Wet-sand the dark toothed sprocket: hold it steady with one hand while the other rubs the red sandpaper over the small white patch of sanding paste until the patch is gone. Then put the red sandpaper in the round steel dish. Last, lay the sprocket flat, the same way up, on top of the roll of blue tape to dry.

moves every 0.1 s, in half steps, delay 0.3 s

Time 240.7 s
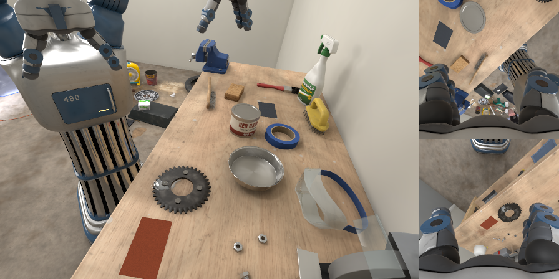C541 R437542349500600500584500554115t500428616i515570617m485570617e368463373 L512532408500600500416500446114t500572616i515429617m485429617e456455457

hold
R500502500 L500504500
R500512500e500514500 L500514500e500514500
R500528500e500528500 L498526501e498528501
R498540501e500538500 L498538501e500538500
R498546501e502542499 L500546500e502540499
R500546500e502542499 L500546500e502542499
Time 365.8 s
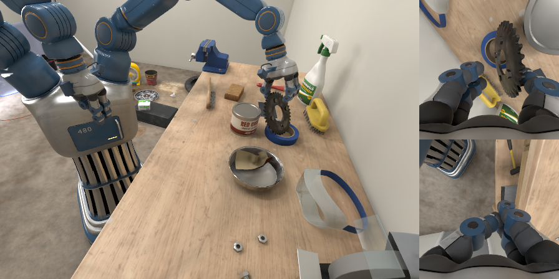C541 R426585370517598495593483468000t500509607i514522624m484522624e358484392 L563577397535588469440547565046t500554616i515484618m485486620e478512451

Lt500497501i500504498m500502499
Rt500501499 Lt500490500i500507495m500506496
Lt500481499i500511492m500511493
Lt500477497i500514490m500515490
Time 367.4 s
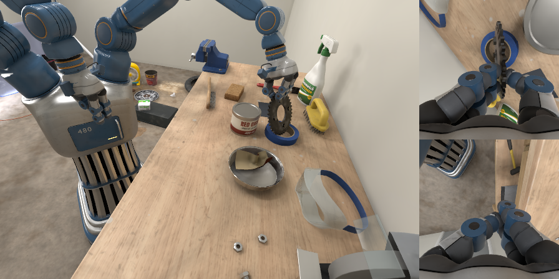C541 R426585370517598495593483468000t500509607i514522624m484522624e358484392 L563577397535588469440547565001t500531614i515508610m485508610e478512451

hold
hold
hold
hold
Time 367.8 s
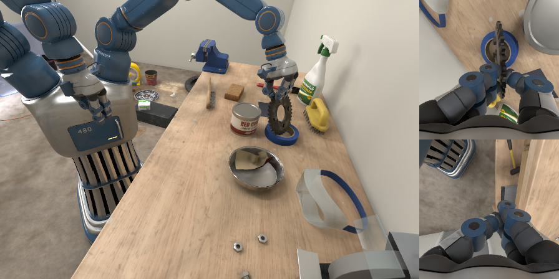C541 R426585370517598495593483468000t500509607i514522624m484522624e358484392 L563577397535588469440547565001t500531614i515508610m485508610e478512451

hold
hold
hold
hold
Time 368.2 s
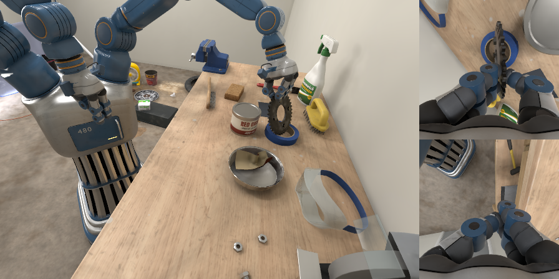C541 R426585370517598495593483468000t500509607i514522624m484522624e358484392 L563577397535588469439547564001t500531614i515508610m485508610e478512451

hold
hold
hold
hold
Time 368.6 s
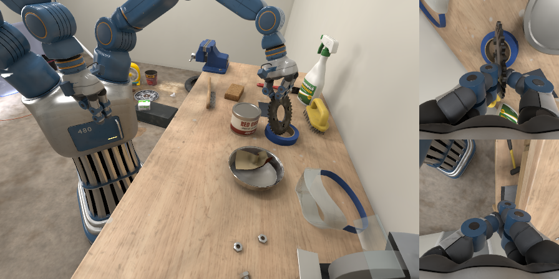C541 R426585370517598495593483468000t500509607i514522624m484522624e358484392 L563577397535588469439547564001t500531614i515508610m485508610e478512451

hold
Ri499502500
L500494500497500500500
L500486500497502500500
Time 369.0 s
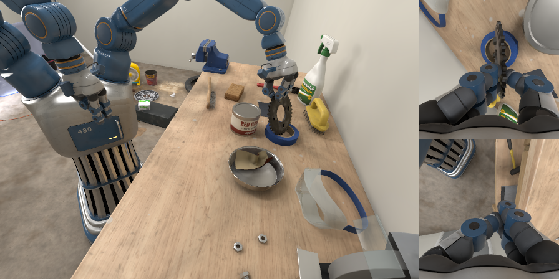C541 R426585370517598495593483468000t500509607i514522624m484522624e358484392 L563577397535588469439547564001t500531614i515508610m485508610e478512451

L498476501496504498500
L497468503493504498500
L498470501493504498500i500507494
L501474502493506498500
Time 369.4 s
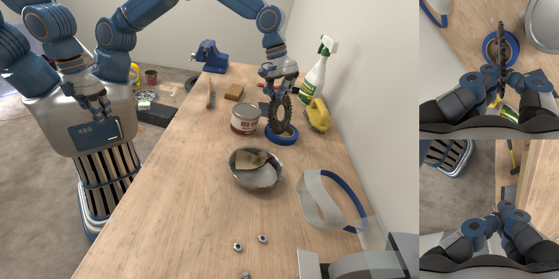C541 R426585370516599495593483468000t500509607i514522624m484522624e358484392 L563576397535588467440548564001t500531614i515508610m485508610e478512452

L503480500493508498500t500488495m500508493
L502488499493512498500
L502494499492514496500
L503496500490514495500
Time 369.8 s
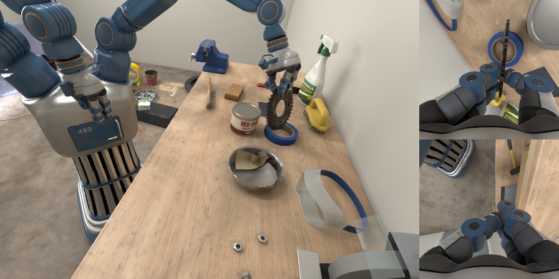C541 R426585370516598495593483468000t500509607i514522624m484522624e358484392 L563571397534586462443551564002t500531614i515507611m485506612e478511455

L504498499490516495500
L504498499490518495500
L506498498488520495500
L507500496488522495500
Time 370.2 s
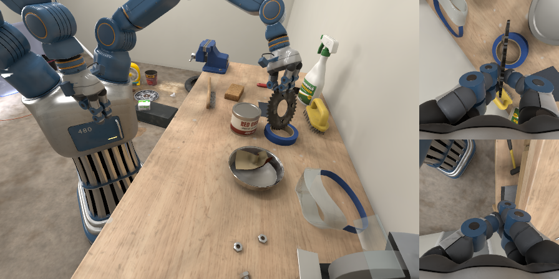C541 R426585370516598495593483468000t500509607i514522624m484522624e358484392 L564570397532583454450556566002t500531614i515507611m485506611e479512458

L509502498486524493500
L509500498485524494500
L507498496485522494500
L506500498488520495500
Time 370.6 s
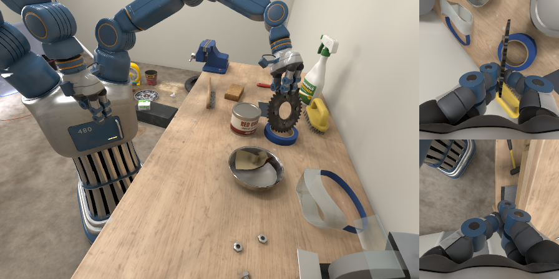C541 R426585370517598495593483468000t500509607i514522624m484522624e358484392 L566571396527577443463563568002t500531614i515507611m485506612e483517462

Ri499502500 L506500498490518495500
L506500498490516495500
Rt500501499 L504498499490514495500t500488496i500508493m499509492
L504498499492514496500
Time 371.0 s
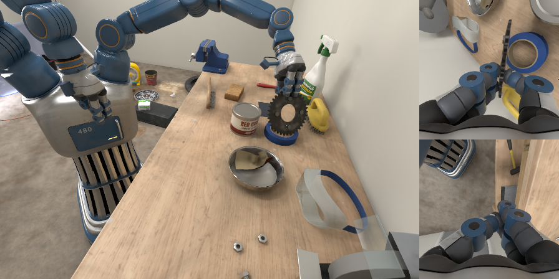C541 R426585370517598495593483468000t500509607i514522624m484522624e358484392 L568572395520570431477571566002t500531614i515507611m485506612e487524465

L503498500493512498500
L502498499493510498500
Rt500498501 L500498500495506497500
L500498500496504498500
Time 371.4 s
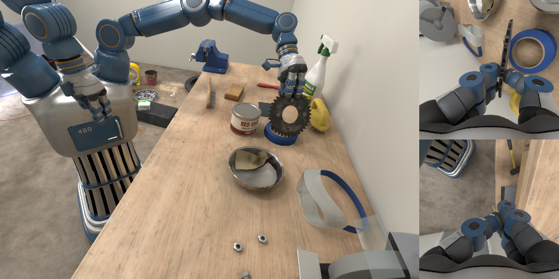C541 R426585370517598495593483468000t500509607i514522624m484522624e358484392 L570573394513564425488576563002t500531614i515507611m485506612e490532464

Rt500498502 L500494500497504500500
Rt500499501m500503500
Rt500502498
L500496503
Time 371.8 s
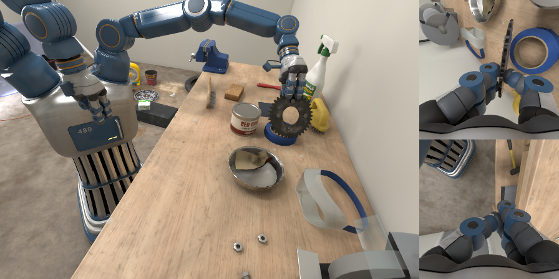C541 R426585370517598495593483468000t500508607i514522624m484522624e358484392 L570573394510562422492578561002t500531614i515507611m485506612e492536463

Rm500502500
Rt500502498 Li499508492m500510491
L497498500
Rm500502500 L496504495497500500500
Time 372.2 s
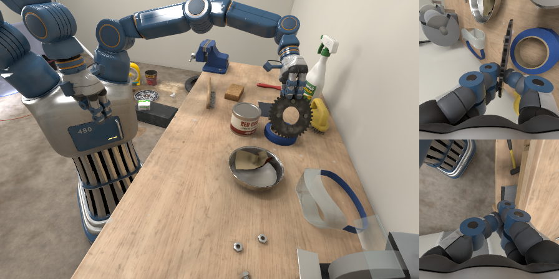C541 R426585370516598495593483468000t500508607i514522624m484522624e358484392 L570573394509562422493579561002t500531614i515507611m485506612e492537462

L498510494t500489496i500510491
Rt500503499i498502500 L496516495497500500500
L497518500
L496516508
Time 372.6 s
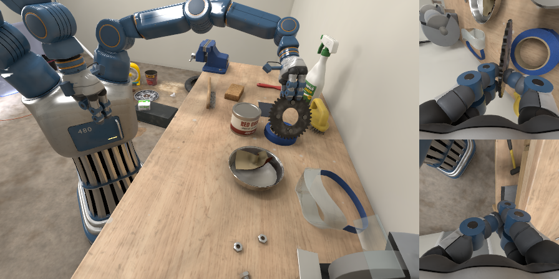C541 R426585370516598495593483468000t500508607i514522624m484521624e358484392 L570575393509561422493579561002t500531614i515506612m485506612e492537463

Rt500501499 L496514514499500498500
Rt500502498 L497512518
Ri499502500 L497514521
Rt500501499 L498514520
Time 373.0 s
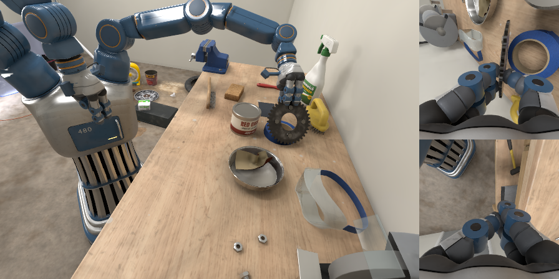C541 R426585370516598495593483468000t500509607i514522624m484521624e358484392 L569579393509561421493580560002t500531614i515506611m485506612e493538464

L497514518
L496516517
L496518517
Rt500500499 L497520515
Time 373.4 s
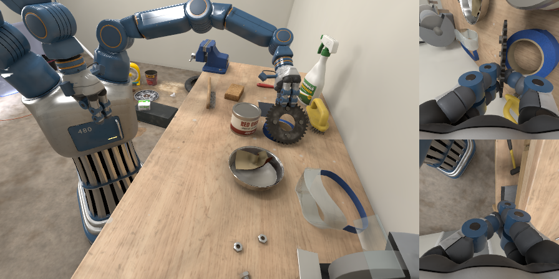C541 R426585370516598495593483468000t500509607i514522624m484521624e358484392 L569582397510560421493580560001t500531614i515507611m485507611e493538468

L499518514
Rt500502498 L498514510
L498510507m499508493
hold
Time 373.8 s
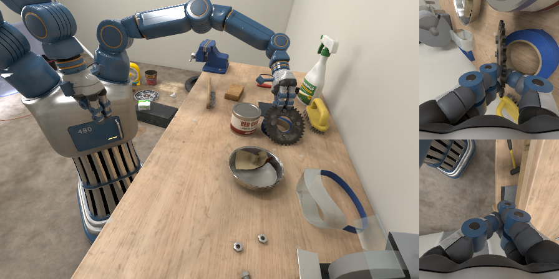C541 R426585370517598495593483468000t500509607i514522624m484521624e358484392 L569587400510560421493580560001t500531614i515508610m485507610e493539471

Rt500502499
hold
hold
L500488497496500501500
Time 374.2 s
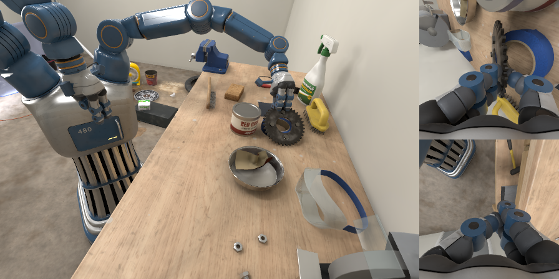C541 R426585370516598495593483468000t500509607i514522624m484521624e358484392 L569590402510560421493580560000t500531614i515509610m485508610e493540472

Ri499502500 L499478493490500501500t500488495i500507493m500506494
Rt500501499 L499472493489500499500
Rt500500499 L500470494489500496500
Rm501502500 L501468502490500498500
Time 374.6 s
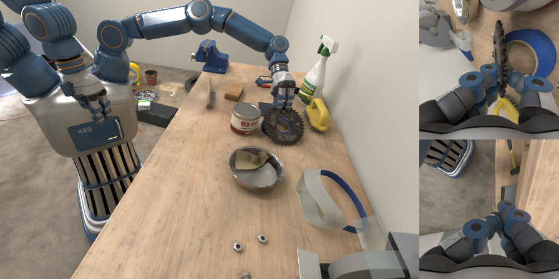C541 R426585370516598495593483468000t500509607i514522624m484521624e358484392 L569588401509558419493581558001t500532614i515508610m485509610e493540472

Rt500501499 L501466507i501510490m500505495
Rt500501499 L499466511497500500500
L498466513496500498500
Rt500501499 L499468514494500500500
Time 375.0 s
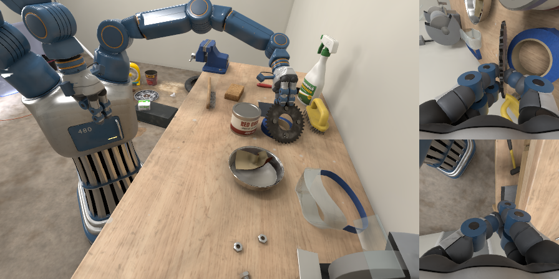C541 R426585370516598495593483468000t500509607i514522624m484522624e358484392 L569583400510553416494585552002t500532614i514506611m484509609e493540474

L500472513
L500480506497500500500t500488496i501512489
L498490501
hold
